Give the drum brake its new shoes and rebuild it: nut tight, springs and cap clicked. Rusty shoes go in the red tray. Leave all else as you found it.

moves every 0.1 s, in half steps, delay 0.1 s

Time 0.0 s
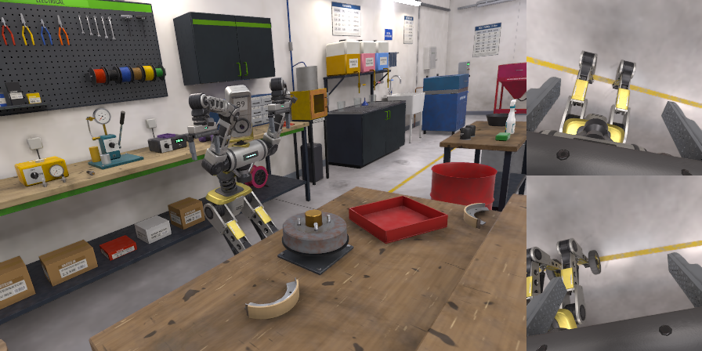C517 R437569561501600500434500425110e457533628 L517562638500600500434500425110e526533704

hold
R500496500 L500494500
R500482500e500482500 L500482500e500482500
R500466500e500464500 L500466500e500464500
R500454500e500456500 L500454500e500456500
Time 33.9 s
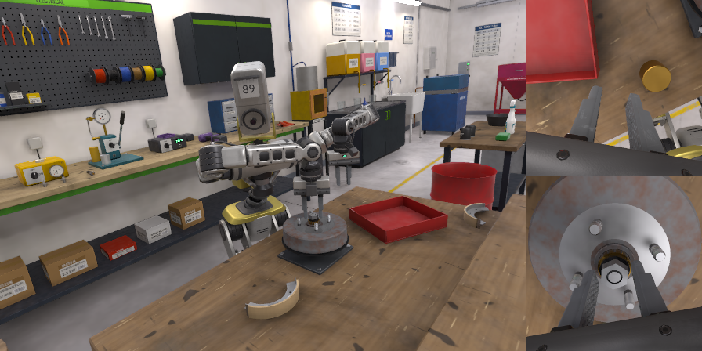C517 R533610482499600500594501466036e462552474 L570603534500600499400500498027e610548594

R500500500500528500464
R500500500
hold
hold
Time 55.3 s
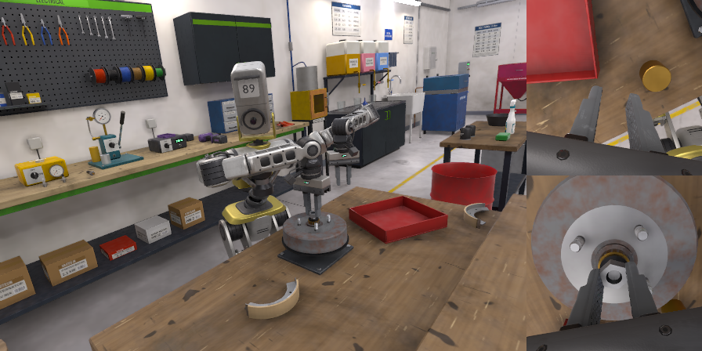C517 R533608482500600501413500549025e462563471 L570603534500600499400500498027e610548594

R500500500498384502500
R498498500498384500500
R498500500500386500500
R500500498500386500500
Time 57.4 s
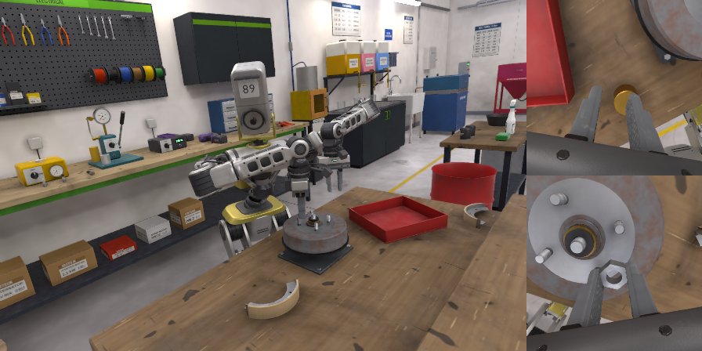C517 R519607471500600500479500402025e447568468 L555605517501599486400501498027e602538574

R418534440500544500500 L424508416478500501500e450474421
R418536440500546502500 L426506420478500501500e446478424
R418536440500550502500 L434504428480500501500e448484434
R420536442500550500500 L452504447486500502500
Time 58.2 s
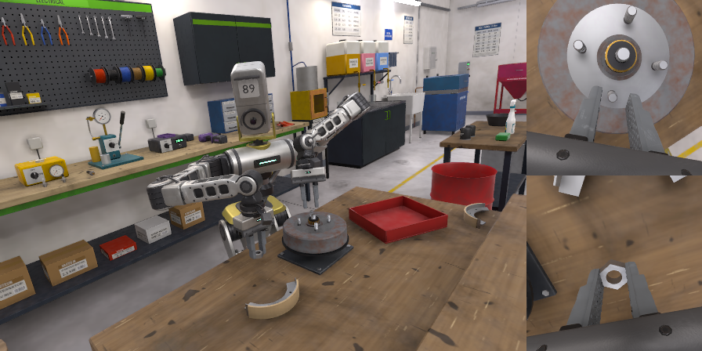C517 R483623445500600500418500442025e416577472 L533607493501594466400500498027e587533554

R418536440500548502500
R420536440500548502500
R422536442498546500500
R428536446498544500500
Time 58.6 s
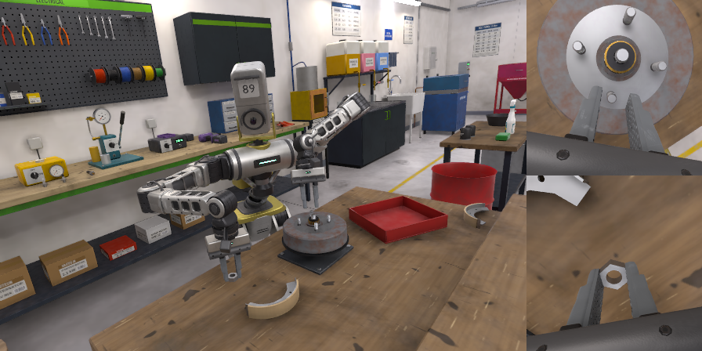C517 R466631431499600501403499475025e408580475 L533607493501594465400500498027e587533554

R437536454498540500500
R461538471500524500500
R482536487
R496526498
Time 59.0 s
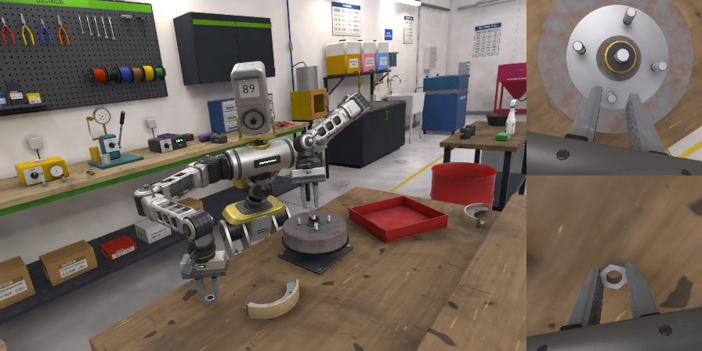C517 R454639423500600501400500499025e406583476 L533607493501594465400500498027e588533554

R500516500
hold
R502504500
R502500500
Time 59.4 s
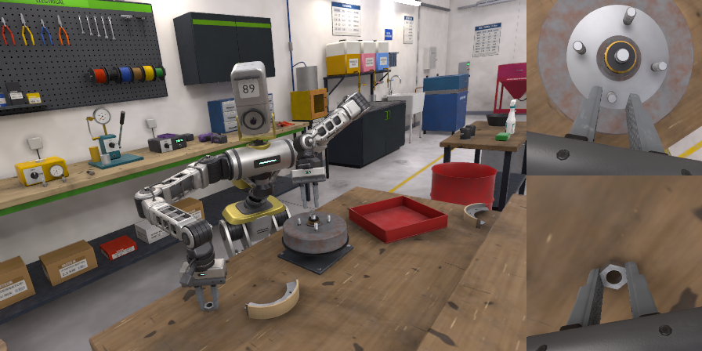C517 R454642423500600500400500498025e406583476 L533607493501594465400500498027e588533554

hold
R500500500500500500519
hold
hold
hold
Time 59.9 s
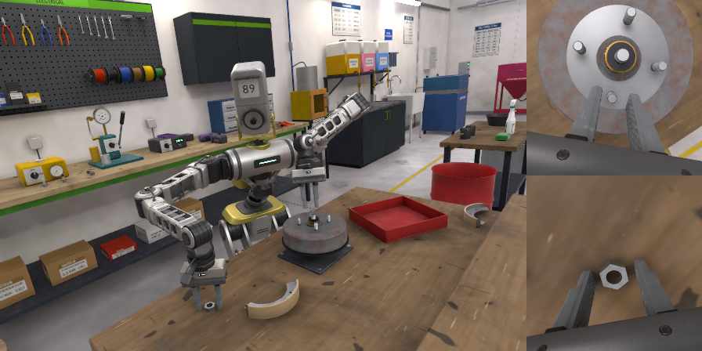C517 R454642423500600500400500498044e407583476 L533607493501594465400500498027e588533554

R500498500
R500486500
R504470502
R516448508
R532432517
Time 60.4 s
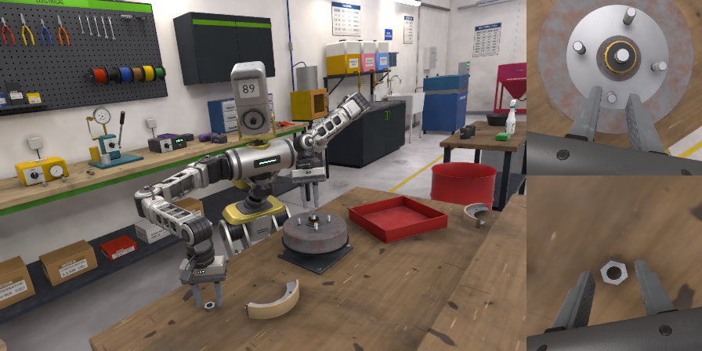C517 R455638423500600500400500498044e407581476 L533607493501594465400500498027e587533554

R555434534506500500500e522474487
R575448546512500500500e539476481 Le500498500
R587458551514500500500
R588462553512500500484
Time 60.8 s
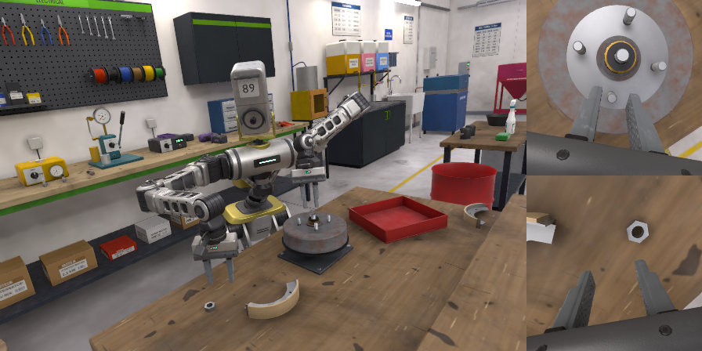C517 R468624431499600506400500498044e414577472 L533607493501594466400500498027e587533554

R587464553512500500500
R587464553512500500500
R588464553512502500500
R588464553512502498500
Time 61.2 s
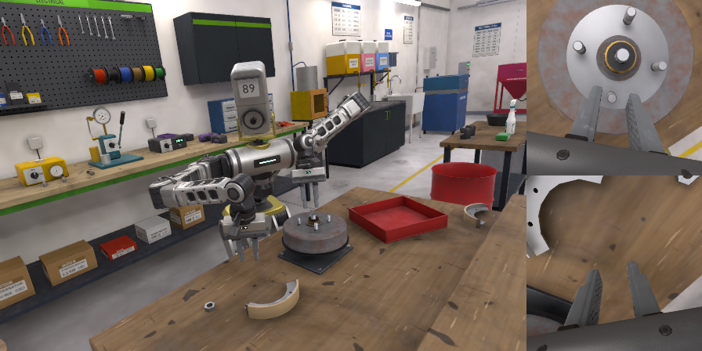C517 R487616443499599515400499498028e428574468 L533607493501594466400500498027e587533554

R588464553512500498500e570468492
R588464553510500500500e570460498
R587462553510500500500e576470500
R587464553512500498500e576478504
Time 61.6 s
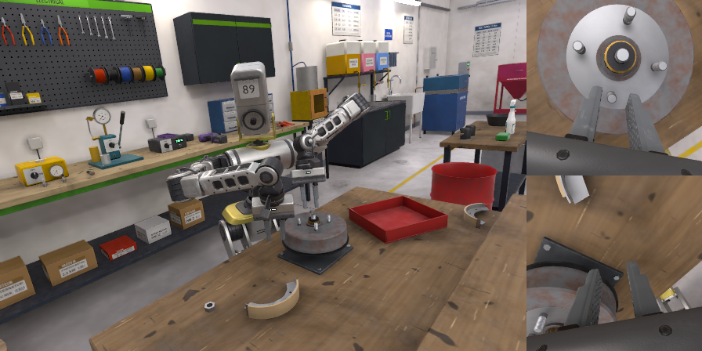C517 R507608455499597523400499499028e444567468 L533607493501594466400500498027e587533554

R589466551512500498500e576470512
R587470551512500500500e582474516
R579492548510500500500e572492516
R567516540508500498500
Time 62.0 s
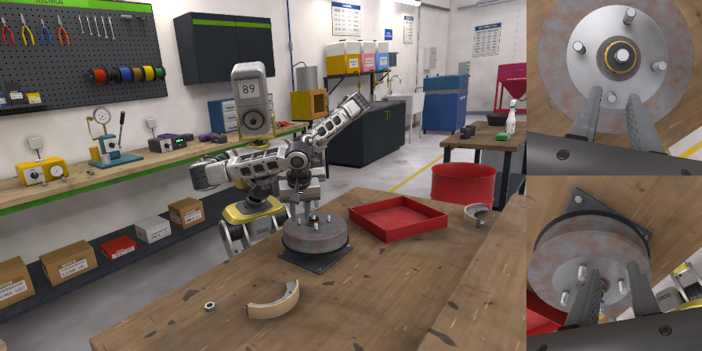C517 R526601466499595531400499499028e461563471 L533607493501594465400500498027e587533554

R541528523
R518528511
R504518502
R500506500502500500500
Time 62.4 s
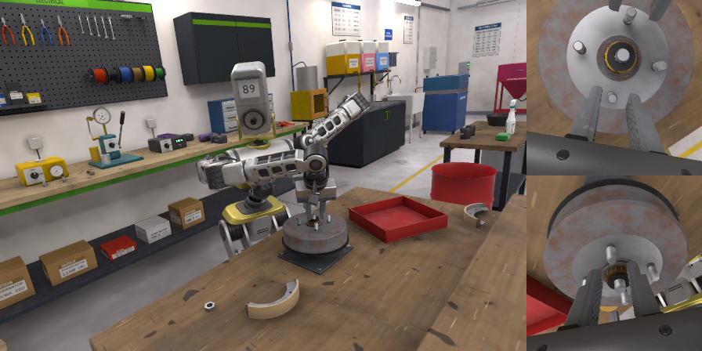C517 R533607471499594534400499499028e465566472 L533607493501594466400500498027e587533554

hold
R500500500500500500500
R500502500
R498514500 L500506500
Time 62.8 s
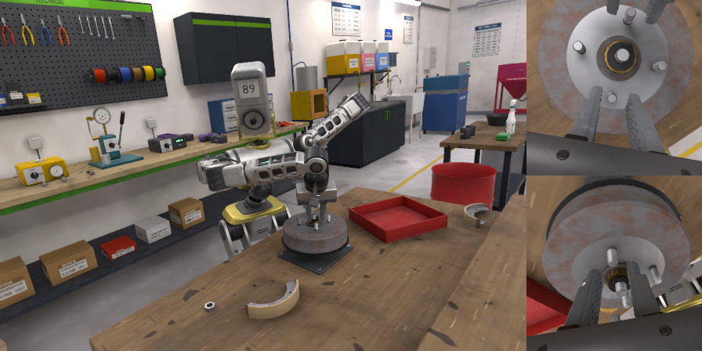C517 R533607471499594534400499499028e465566472 L533607493501594465400500498027e587533554

R498528500 L502514498
R500534500500500498500 L502526498
R500532500 L500534500
R500520500 L500530500
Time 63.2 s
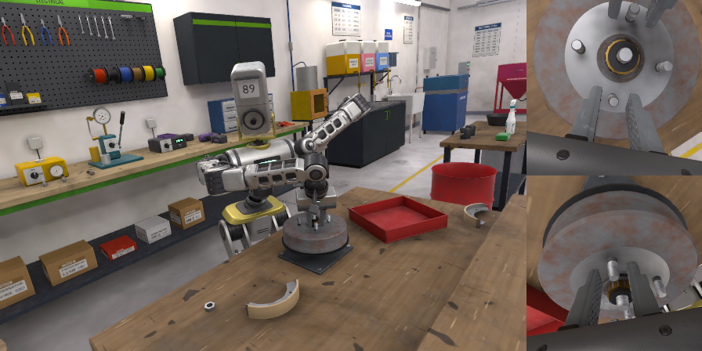C517 R533614471500594534400500499028e464569471 L533612493501594466400500498027e588535552

R500508500 L500520500
R500502500 L500510500
L500504500
hold
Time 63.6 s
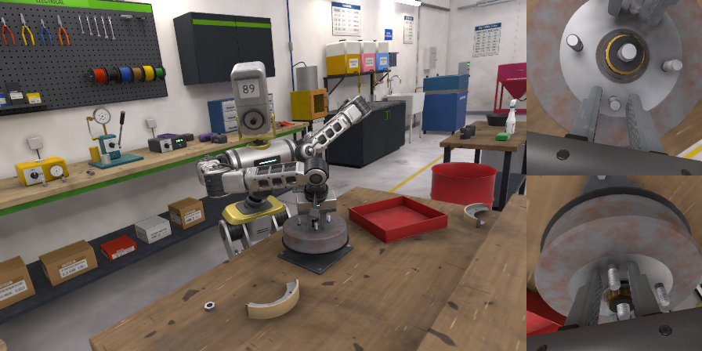C517 R533615471500594534400500499028e464570471 L533615493501594465400500498027e588536551

R500500500500500500472 L500500500500500500473
hold
hold
hold
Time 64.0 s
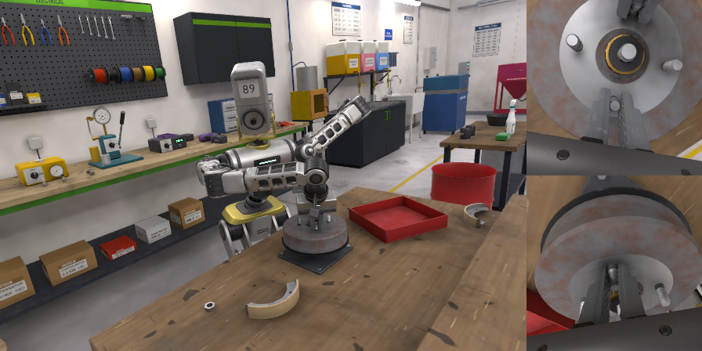C517 R533615471500594534400500499011e464570471 L533615493501594465400500498011e588536551

R500498500
R500492500 L500494500
R500486500 L500488500
R500478500 L500478500
R498470500 L500470500
R498468502 L500470502
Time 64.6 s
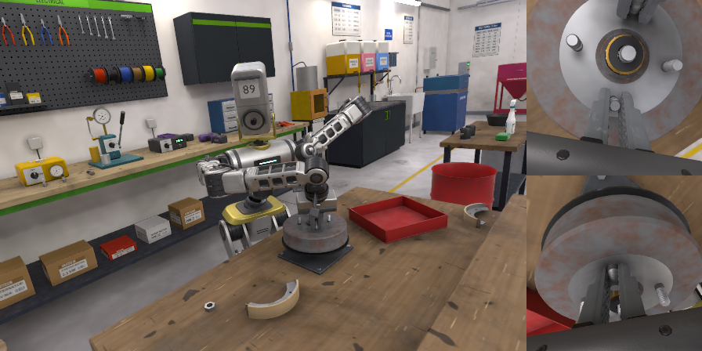C517 R533613471500594535400500499011e464569471 L533613493500594466400500499011e588535552

R500466500 L500468504
R500474500 L500476502e498490508
Le498494504
hold
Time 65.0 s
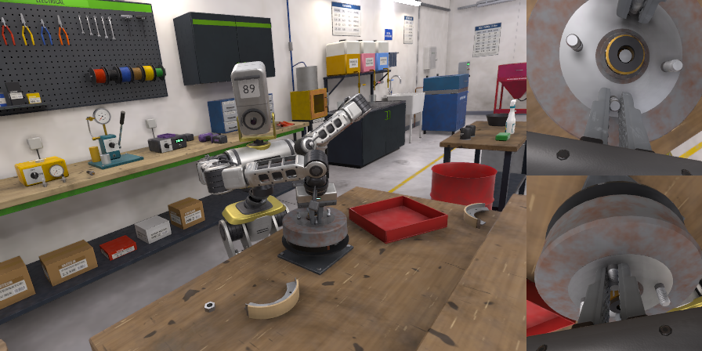C517 R533609471500594534400500499011e465567471 L533609493501594466400500499011e588534553

L500492504
hold
hold
R498482500 L500482502
R498470500 L500470502
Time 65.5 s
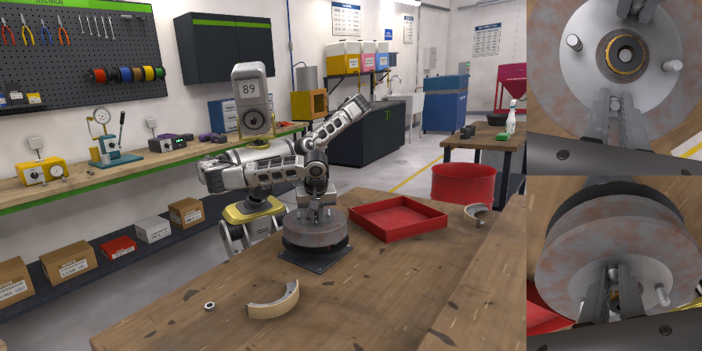C517 R533609471500594535400500499011e465567471 L533609493500594466400500499011e588534553

R498450500 L500452504
R496434500 L498436504e497482520
R482426493498502500500 L484428496500502500500e486478512
R464428483498504500500 L468430487500506500500e476480497
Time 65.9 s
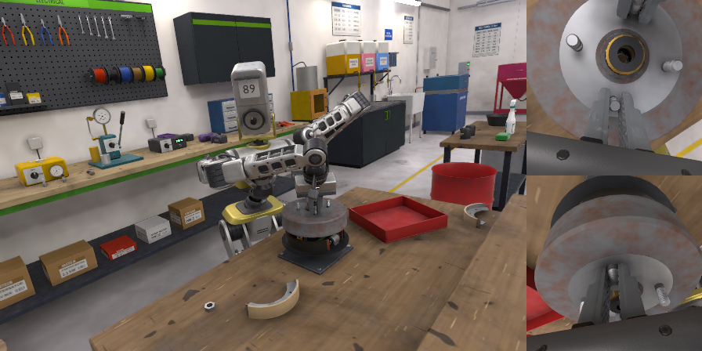C517 R532598470500594534400500500011e465562472 L533597492500594466400500499011e587531556

R441448472498508500500e448464496 L449450474498510500500e463486477
R427472464498512500500e426474490 L437472466498512500500e455494461
R419484462500514500500e422490490 L431486464500514500500e449500454
R419488462500514500500e424498492 L431488462500514502500e447502456
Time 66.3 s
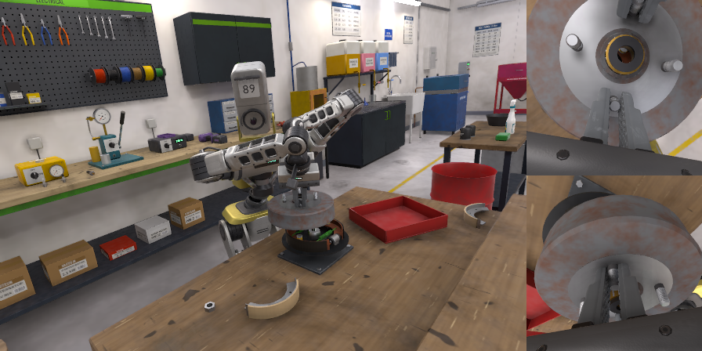C517 R518591463503594534400500508011e451557471 L520591485497594466400500508011e578529548

R419494464500514500500e428504496 L431494464498512502500e445506456
R421500464500512500500e430508498 L431500464498512500500e445512456
R423512464500512500500e434514500 L435514464498512500500e447518456
R427522464502512500500e438518502 L437524464498512502500e449522458
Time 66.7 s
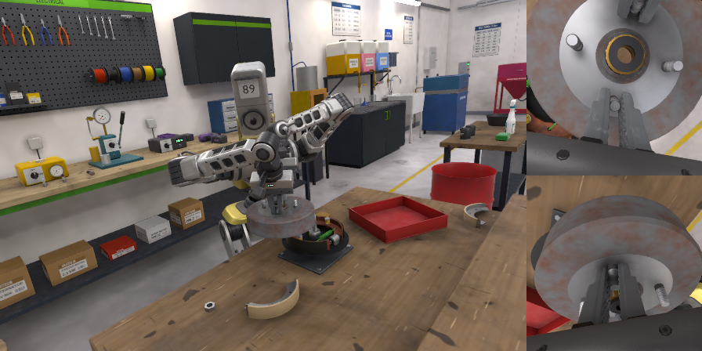C517 R501593455506594533402500518011e436559470 L505593476494594467402500518011e566532538

R429528466502512500500e442520504 L439530466498512502500e449526460
R431532468502512500500e444520506 L441532468496510500500e449528464
R435538472502510500500e450524507 L445540470496510500500e451532467
R441546472502510500500e456526507 L449546472498510502500e455536469
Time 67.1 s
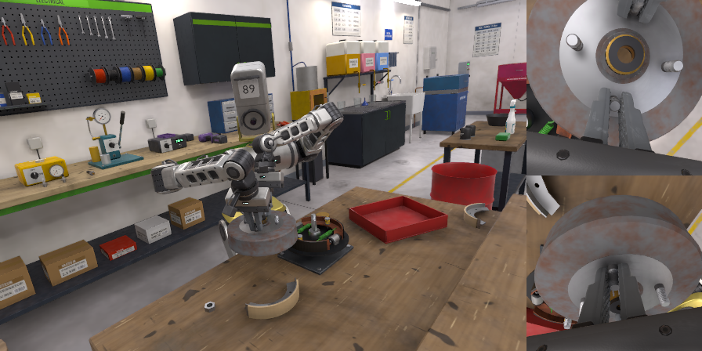C517 R486603447509594532404500527011e423564471 L492603468491594468404500527011e554539529

R451554477502508500500e464526507 L457554477498508502500e461538473
R457558481500506500500e468526507 L463560481496506502500e465538475
R466560485500506500500e476526505 L470562485496506502500e471538477
R474558487502504500500e484524504 L478558489498504500500e476534483
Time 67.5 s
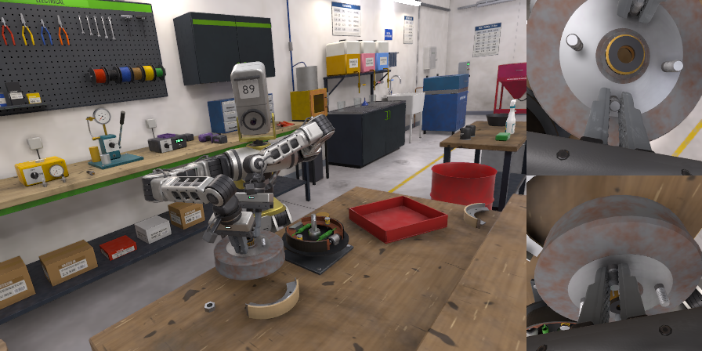C517 R476617442511594531405500532011e415571472 L483617463489594468405500532011e546548523

R486548494502502500500e492520502 L488546496e484528488
R492532498e496514500 L496534500e492516494
R498518500e500508500 L500520502496500502500e498508496
R500510502e502504500 L502510504e500504496
